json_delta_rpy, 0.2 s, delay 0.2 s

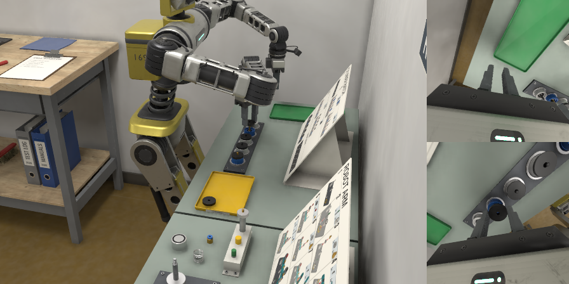R 275 40 76, 0 -1 -100, -57 -82 1, 39. L 340 332 101, 0 -1 -100, 21 -98 1, 20. Base. Camera 476 -1458 821, -19 85 -48, 98 21 -1

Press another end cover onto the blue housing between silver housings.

{"right": {"position": {"x": -0.2, "y": -0.1, "z": -0.6}, "rotation": {"roll": 0.4, "pitch": -0.3, "yaw": 0.3}, "grip": 0.26}}
